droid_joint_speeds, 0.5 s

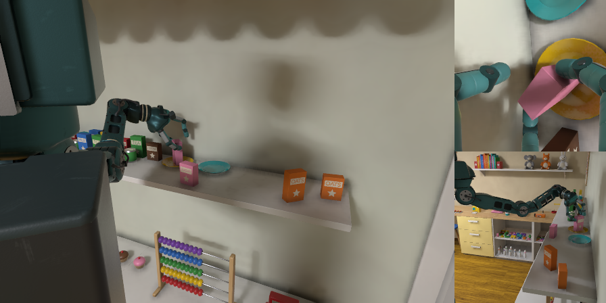R joints 10 65 55 -75 -82 -118, 664 -303 95, 10 -66 -75, -1 75 -66, 56, tips 0 -32 151, 33 19 152, -33 19 152. Torso joints 770. Camera -258 -117 353, 88 -37 -31, -38 -92 2

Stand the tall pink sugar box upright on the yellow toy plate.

[0.00, 0.00, 0.00, 0.00, 0.00, 0.00, 0.46, 0.000, -0.032, 0.003, 0.039, 0.022, 0.006, -0.039, 0.022, 0.007, 0.000]
